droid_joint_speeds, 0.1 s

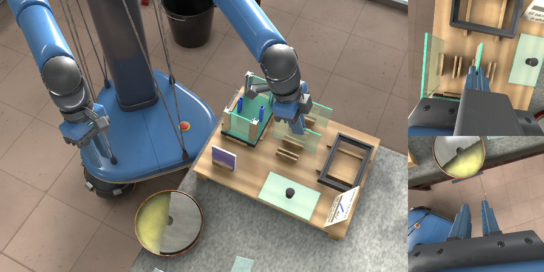R joints -10 1 98 0 -77 150, 517 -140 180, 37 6 -93, 60 -77 19, 22. L joints 9 13 73 -12 -70 38, 564 339 130, 25 24 -94, 70 -71 0, 3. Torso joints 826. Base. Camera 1075 -43 1091, -50 14 -85, 31 95 -3

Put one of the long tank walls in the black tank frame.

[0.00, 0.00, 0.00, 0.00, 0.00, 0.00, 0.77, 0.02, -0.10, 0.47, 0.10, -0.30, -0.37, 1.00, 0.000, 0.000, 0.000, 0.00]
